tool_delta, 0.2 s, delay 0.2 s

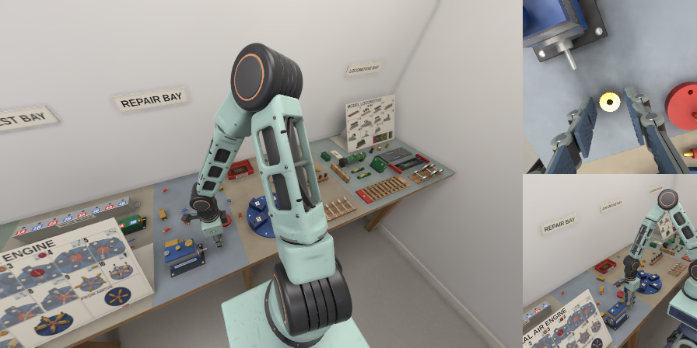R -170 682 308, 0 100 -1, -30 1 95, 37. Base. Camera 714, 0 71 70, 100 0 0

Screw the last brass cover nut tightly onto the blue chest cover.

R500500503499500500480 B500500500
